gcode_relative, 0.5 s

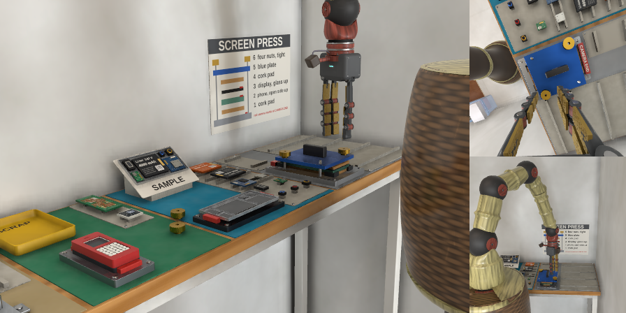R 478 -287 106, 0 -1 -100, 93 -37 0, 44. Base. Camera -94 852 366, 60 -76 -25, -79 -61 -2

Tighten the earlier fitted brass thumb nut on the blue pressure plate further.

G91 G1 X23.1 Y22.2 Z0.6 A0.0 B0.1 C54.4 S43.7
